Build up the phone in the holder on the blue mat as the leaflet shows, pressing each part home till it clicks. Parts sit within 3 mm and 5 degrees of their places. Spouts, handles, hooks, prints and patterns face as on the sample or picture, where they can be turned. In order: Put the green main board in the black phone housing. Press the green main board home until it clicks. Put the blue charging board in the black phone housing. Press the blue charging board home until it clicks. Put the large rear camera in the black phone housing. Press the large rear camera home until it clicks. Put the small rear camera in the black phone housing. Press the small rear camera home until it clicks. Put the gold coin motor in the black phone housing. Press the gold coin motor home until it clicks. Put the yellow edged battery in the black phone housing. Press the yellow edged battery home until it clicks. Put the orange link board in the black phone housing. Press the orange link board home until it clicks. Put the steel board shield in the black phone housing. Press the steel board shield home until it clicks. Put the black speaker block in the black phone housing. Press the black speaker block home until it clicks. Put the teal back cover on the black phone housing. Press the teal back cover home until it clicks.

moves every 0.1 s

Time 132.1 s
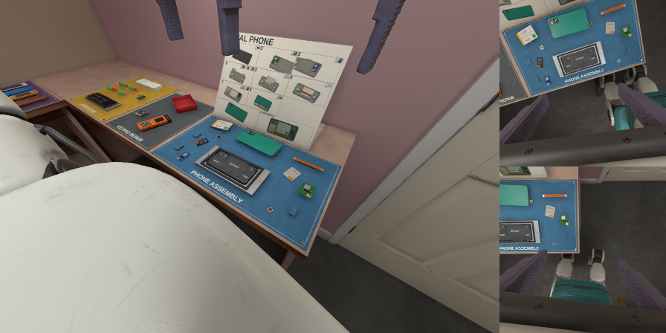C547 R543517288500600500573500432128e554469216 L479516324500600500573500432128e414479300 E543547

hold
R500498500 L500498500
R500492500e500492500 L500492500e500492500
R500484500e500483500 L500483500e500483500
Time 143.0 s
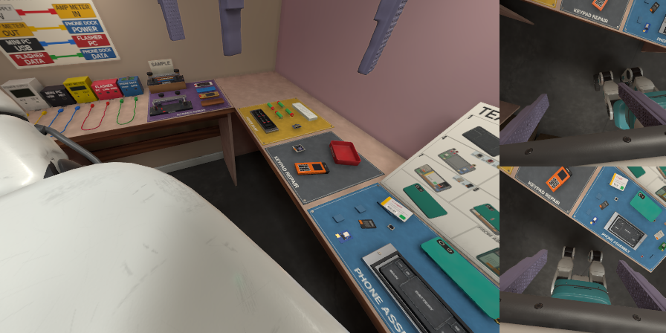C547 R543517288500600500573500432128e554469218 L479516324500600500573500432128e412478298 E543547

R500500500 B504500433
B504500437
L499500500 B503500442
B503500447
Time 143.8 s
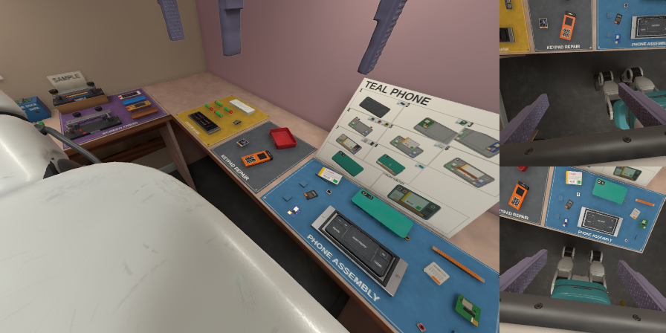C547 R543517288500600500573500432128e554469217 L479516325500600500573500432128e413479300 E543547

L499500500 B501501475
R499500501 B501500481
B501500487
R500500500 B500500494
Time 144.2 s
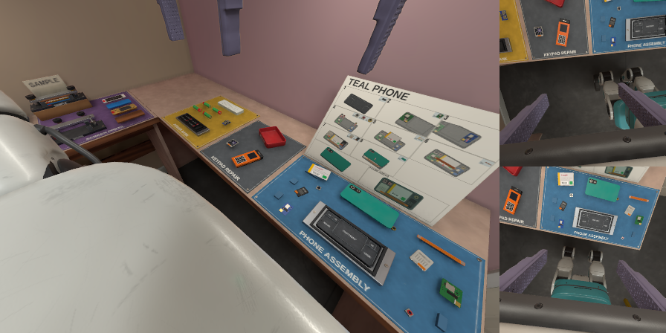C547 R543517288500600500573500432128e554469216 L479516325500600500573500432128e414479300 E543547

L499500500
hold
hold
hold
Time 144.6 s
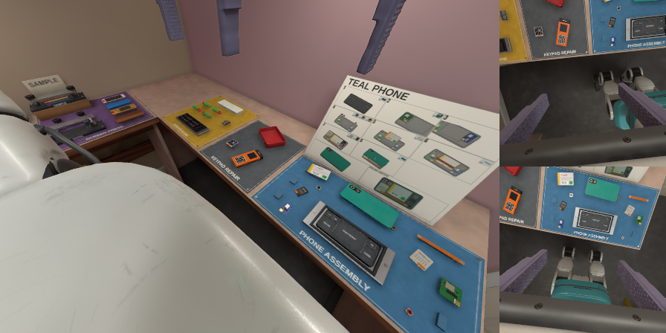C547 R543517288500600500573500432128e554470216 L479516324500600500573500432128e414479300 E543547

hold
L498500501
L496501503499498499500
L493503505499496497500
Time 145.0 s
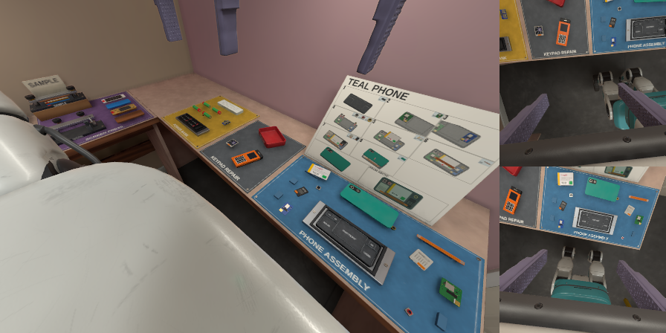C547 R543517288500600500573500432128e554470216 L477516325501600499575499433128e413479301 E543547

L489506507499494495500
L486508509498492494500e481514501
L484511511496491494500e480517501
L483514512495491493500e478523503
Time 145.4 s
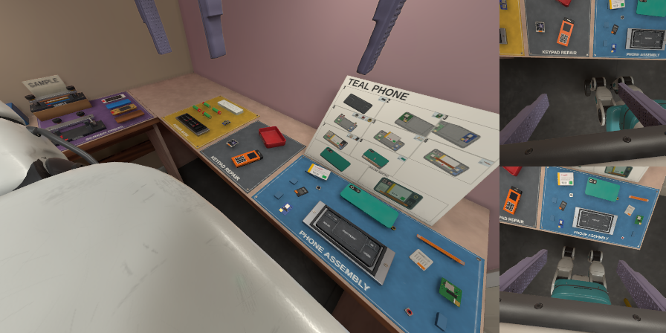C547 R543517288500600500573500432128e554469216 L471521330511599496581489443128e405486301 E543547

L483518512494491492500e476529506
L485522511493490491500e476533508
L490527510492491491500e478537509
L496531508491492491500e482541512
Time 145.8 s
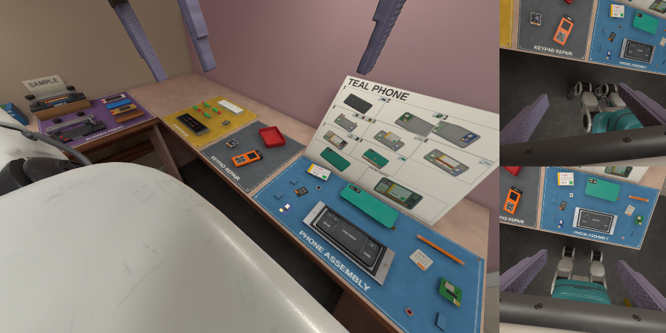C547 R543517288500600500573500432128e554469216 L466531334527596487585470457128e395501305 E543547

L502534505490494491500e487545515
L510535502489496491500e493547518
L519535498489498492500e500547521
L527534492490501494500e508545524
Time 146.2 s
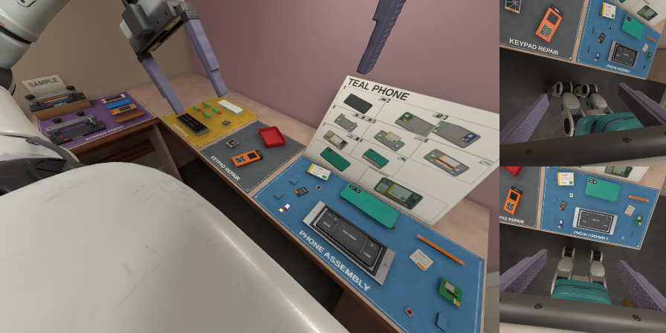C547 R543517288500600500573500432128e554470216 L472547334540588473582453468128e391522313 E543547

L535532488490504495500e517544528
L539531488492506496500e524543529
L543529489495507498500e533540531
L543528493498508500500e536526528
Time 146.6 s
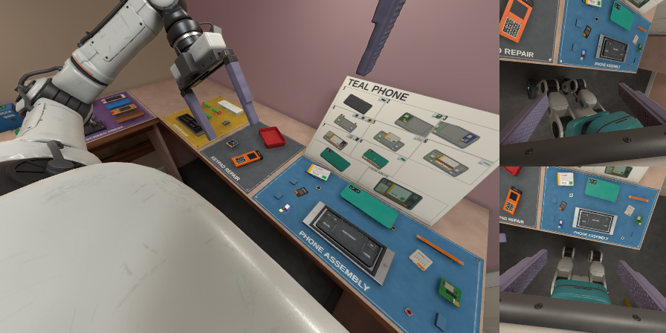C547 R543518288500600500573500432128e555469216 L490561329540582460577446466128e402541325 E543547

L540528499501508503500e538514525
L536528504504507505500e539510522
L534527505507507506500e539505519
L533525504509507507500e541500517
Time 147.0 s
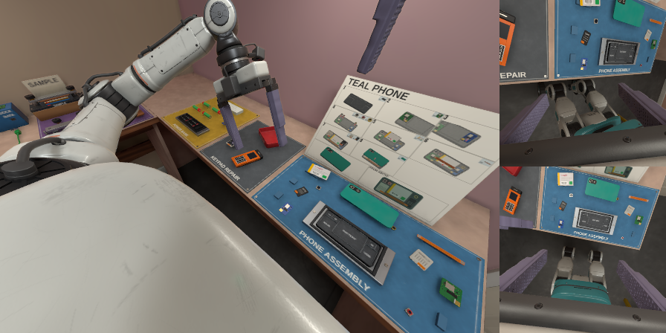C547 R543517288500600500573500432128e554470216 L506572330528588462576455453128e420546336 E543547

L531522503510508507500e539495514
L528519504512508507500e536492511
L525515505513507507500e536488509
L522512505513506507500e534486507
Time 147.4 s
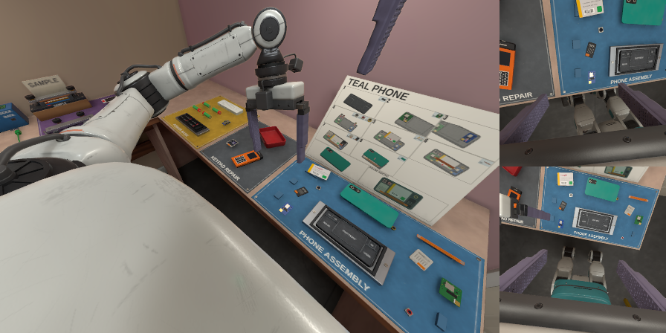C547 R543517288500600500573500432128e554469216 L518580332513596476574474438128e437542341 E543547

Re500500500 L519509506513505506500e529486504
L516506507512504505500e525487503
L513504507511504505500e521487501
L510503507510504504500e518488500
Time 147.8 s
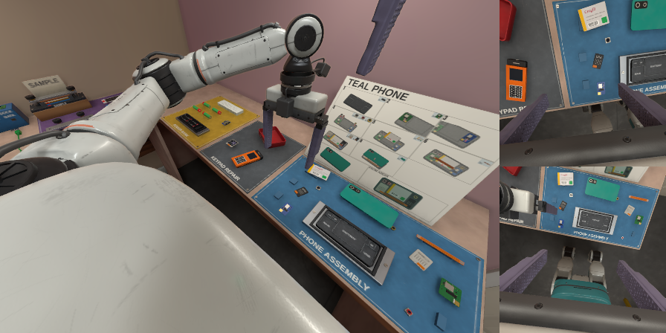C547 R543518288500600500573500432128e554470216 L524583335503600493571493430128e449537343 E543547

L508501506508503503500e512491500
Re500502500 L505501504505502502500e509493499
L503501502503501501500
hold
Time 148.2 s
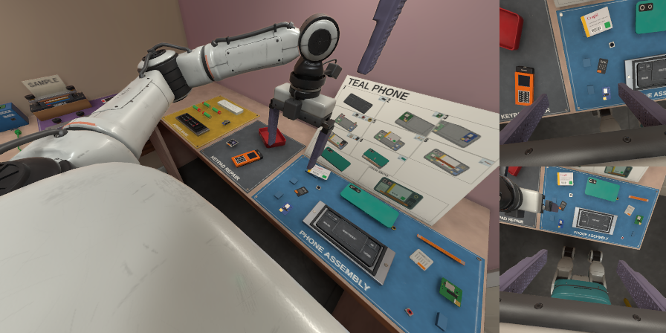C547 R543517288500600500573500432128e554470216 L526583337500600500569500428128e453533342 E543547

hold
hold
L500500501
R500501500500500500460 L500500501500500500460
R505506497500500500460 L500500500500500500460
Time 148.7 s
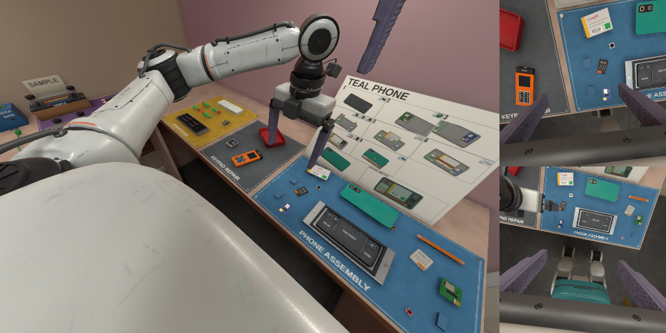C547 R543517288500600500573500432128e554470216 L526583337500600500569500428128e453533342 E543547

R512512494500500500460 L500500500500500500460
R521521489500501500460e527501486 L500500500500500500460
R528529485500501500460 L500500500500500500460
R531533483500501500476e538507480 L501500500500500500473
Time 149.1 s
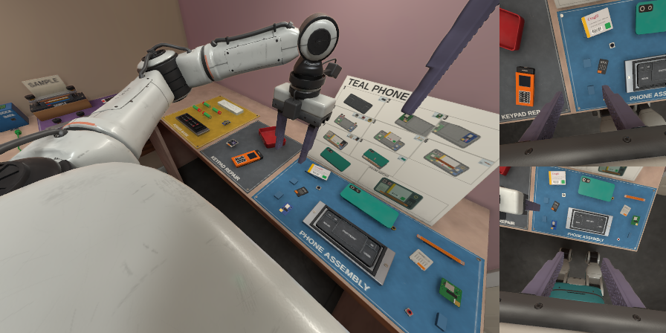C547 R551527284500600500573500431059e564470210 L526583337500600500569500428061e453533342 E543547

R532534482e536510481
R532535483e530510481
R532534483500501500500e526509481
R532534483e531515483
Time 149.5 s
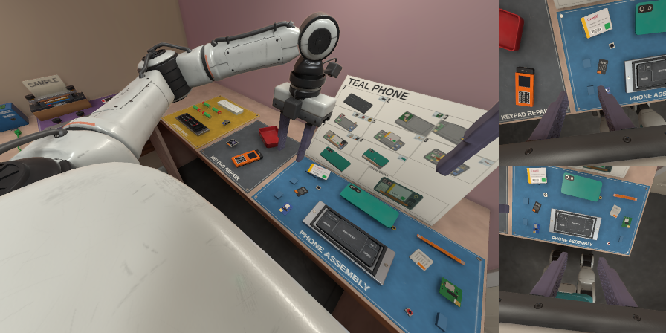C547 R566542276500600500572500430056e579474202 L526583337500600500569499428055e453533342 E543547

R533534483e532518484
R533535483500501500500e526517484
R532535482e521514483
R532534482e522518484
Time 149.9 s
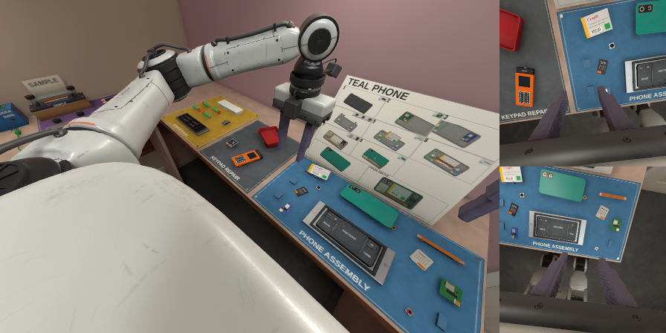C547 R580557268500600500571501429056e591482194 L526583337500600500569500428055e453533342 E543547

R532534483499501500500e526524484
R532534483e526528484
R532534483500501499500e524529483
R530532484500501499500e520527484
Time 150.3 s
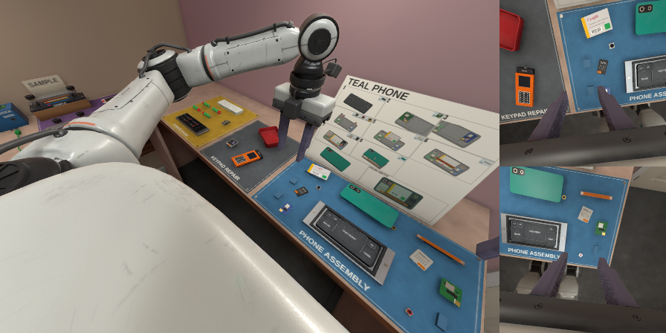C547 R594573261500600500570500429056e602494187 L526583337500600500569500428055e453533342 E543547

R527528486e517527485
R520521489e512521489
R513514493
R507507496
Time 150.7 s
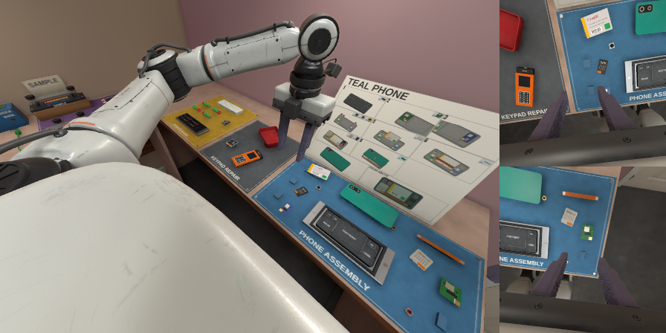C547 R603582256500600500570500428056e608502182 L526583337500600500569500428055e453533342 E543547

hold
hold
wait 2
R500500500500501500500 E499500
E486500
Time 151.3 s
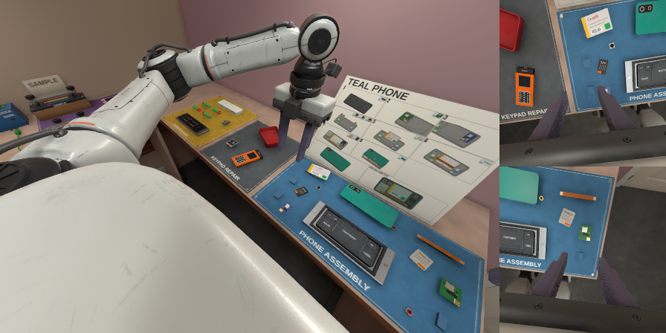C547 R604583256500600500569500428056e608503182 L526583337500600500569500428055e453533342 E543547

E459501
E425502
E396503
E380504
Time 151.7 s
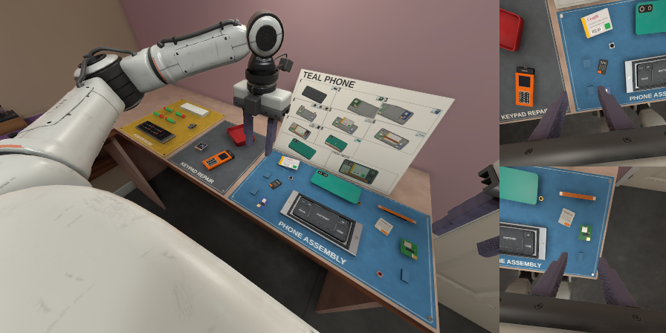C547 R593583282500600500586500448056e616503212 L497583341500600500586500448055e425533327 E528547

E382504
E402503
E437502
hold
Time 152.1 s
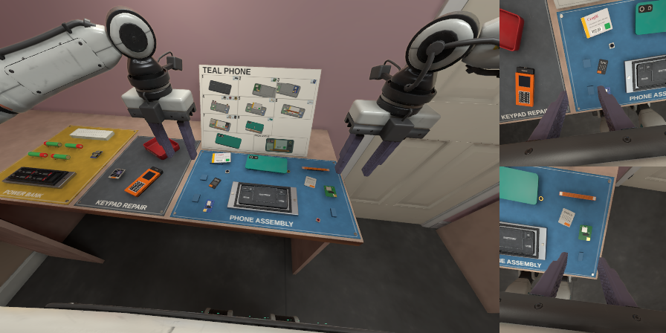C548 R560583318500600500600500490056e611502265 L448583329500600500600500490055e389533285 E502548

hold
hold
hold
hold
hold
